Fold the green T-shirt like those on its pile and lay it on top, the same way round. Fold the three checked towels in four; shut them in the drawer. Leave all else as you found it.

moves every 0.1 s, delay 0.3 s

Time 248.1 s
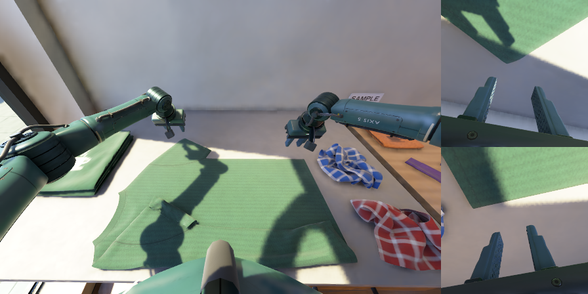C542 R568606374500593537400500502033e606539290 L453606398501587550400500502048e413557307 E500541

R500500500499503501500
R500501499499507501500
R501501499498512502500
R502501499497516502500 L501501500499500500497
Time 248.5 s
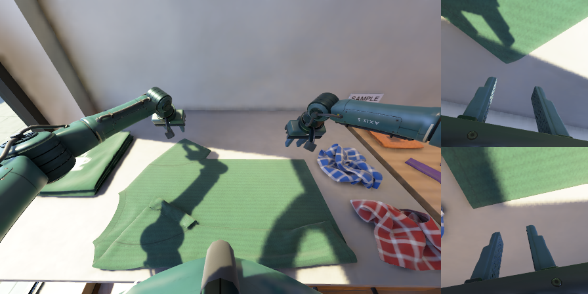C542 R568607374501593537400499503033e606539290 L453607398501587550400500502048e413557307 E500541

R502501499496517503500
R502501499497517503500 L501501501
R503501499497517503500 L501501501
R503502498497517502500 L502502500
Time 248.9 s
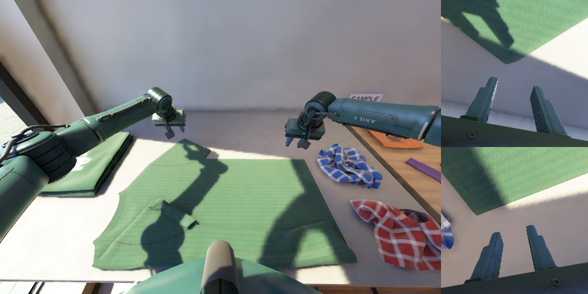C542 R568607373504594533402497521033e605539291 L453607398501587549400500502045e413557307 E500541

R504502498496517502500 L502502500
R505502498496517503500 L502502501499500500496
R504502499497517503500 L502502501
R505504498497517503500 L502503501
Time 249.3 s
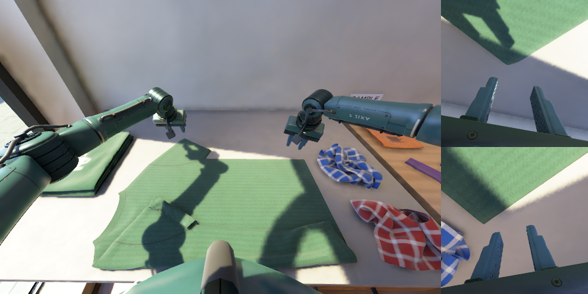C542 R569608373508596527410495544033e602539293 L454607399501587549400500502045e414557307 E500541

R505504497497517503500 L502504501
R505504497496517503500 L502504501500501500497
R505503498496516502500 L503503501
R505503498497516502500 L503504501499500500500
